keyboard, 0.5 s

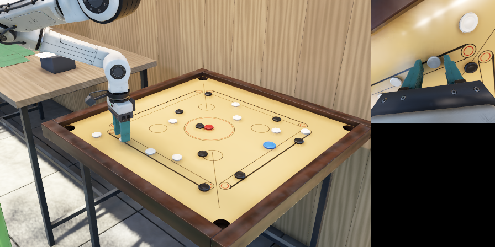R -203 600 1090, 0 100 0, -50 0 86, 46. Base. Camera 626, 0 46 89, 100 0 0

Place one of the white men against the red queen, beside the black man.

> f10 x15
